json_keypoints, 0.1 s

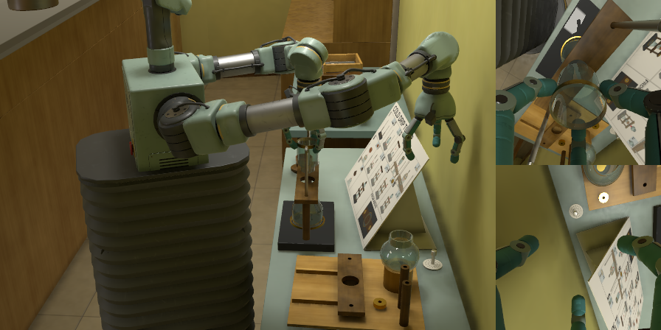R 612 -297 314, 5 -1 -100, -42 91 -3, 94, tips 0 -55 147, 47 27 147, -47 28 147. L 387 -48 262, 0 0 -100, 69 73 0, 53, tips 0 34 146, 31 -16 146, -30 -17 146. Base. Camera -118 -1537 933, 20 88 -42, 97 -24 -4
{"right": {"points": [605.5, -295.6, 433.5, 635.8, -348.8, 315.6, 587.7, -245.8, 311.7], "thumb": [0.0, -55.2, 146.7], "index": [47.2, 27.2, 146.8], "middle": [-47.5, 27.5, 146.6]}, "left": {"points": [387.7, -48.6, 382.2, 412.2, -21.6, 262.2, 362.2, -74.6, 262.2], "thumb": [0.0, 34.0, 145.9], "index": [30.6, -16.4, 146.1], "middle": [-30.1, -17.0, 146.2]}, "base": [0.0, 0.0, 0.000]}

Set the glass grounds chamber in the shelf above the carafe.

{"right": {"points": [616.0, -308.6, 358.7, 646.0, -362.9, 241.3, 600.5, -258.6, 236.6], "thumb": [0.0, -54.8, 146.7], "index": [47.9, 28.0, 146.7], "middle": [-47.8, 28.2, 146.6]}, "left": {"points": [387.1, -50.1, 367.8, 407.4, -28.4, 248.0, 367.2, -70.3, 247.6], "thumb": [0.0, 22.6, 142.3], "index": [14.2, -7.0, 140.1], "middle": [-14.3, -8.1, 140.2]}, "base": [-0.1, -0.1, 0.000]}
